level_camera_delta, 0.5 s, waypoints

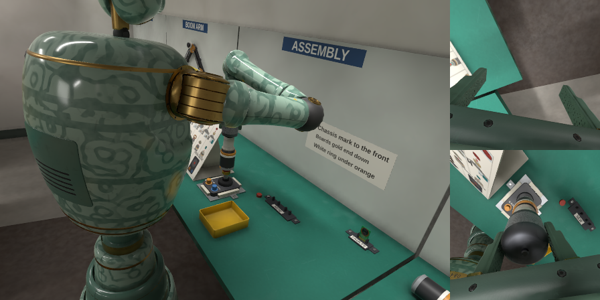R 47 359 939, 0 100 1, 100 0 -1, 57. L -414 443 1222, -1 100 0, -100 -1 9, 110. Base. Camera 623, 3 44 90, 100 -8 0

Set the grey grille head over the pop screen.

R500512500500500500488 L500500500 B500500500
